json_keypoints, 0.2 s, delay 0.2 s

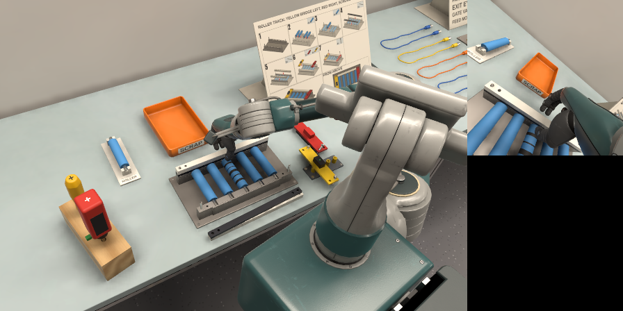R 497 -157 63, 0 0 -100, 99 -14 0, 30, tips 15 24 124, 23 69 126, 6 69 126, -10 40 66, -21 39 59. Base. Camera -61 294 865, 50 -43 -75, -61 -79 6
{"arm": {"points": [496.8, -157.3, 183.0, 471.8, -153.7, 63.0, 521.7, -160.8, 62.9], "thumb": [15.3, 23.8, 124.2], "index": [23.2, 69.4, 125.6], "middle": [6.2, 69.0, 125.6], "ring": [-9.7, 40.4, 66.2], "little": [-21.4, 38.9, 59.4]}, "base": [0.0, 0.0, 0.000]}

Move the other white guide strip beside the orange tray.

{"arm": {"points": [496.8, -157.3, 183.0, 479.6, -154.8, 63.1, 513.8, -159.7, 63.0], "thumb": [15.4, 31.0, 124.2], "index": [23.3, 59.5, 125.6], "middle": [6.1, 59.1, 125.7], "ring": [-9.7, 40.4, 66.3], "little": [-20.7, 39.2, 59.7]}}
